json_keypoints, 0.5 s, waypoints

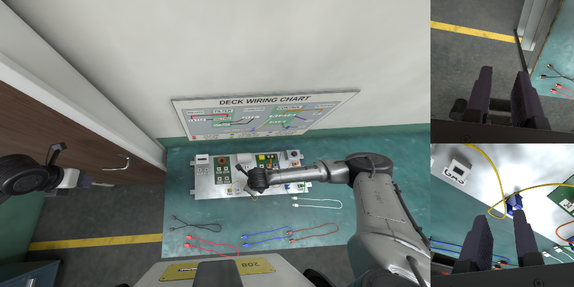R 262 -189 109, -9 -10 -99, 75 -66 -1, 26. L 300 450 337, 0 0 -100, 0 -100 0, 24. Base. Head -4 69. Camera 216 -4 851, 36 -2 -93, -6 -100 0
{"right": {"points": [272.6, -178.0, 227.7, 244.4, -174.3, 108.9, 278.6, -204.7, 108.7]}, "left": {"points": [300.0, 449.9, 457.4, 300.4, 427.9, 337.4, 300.3, 471.9, 337.4]}, "base": [0.0, 0.0, 0.000], "head": [-0.063, 1.201]}

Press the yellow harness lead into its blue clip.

{"right": {"points": [276.3, -176.1, 210.4, 245.4, -177.9, 92.2, 281.0, -206.7, 92.3]}, "left": {"points": [300.0, 450.0, 457.4, 300.4, 427.9, 337.4, 300.2, 471.9, 337.4]}, "base": [0.0, -0.4, 0.000]}
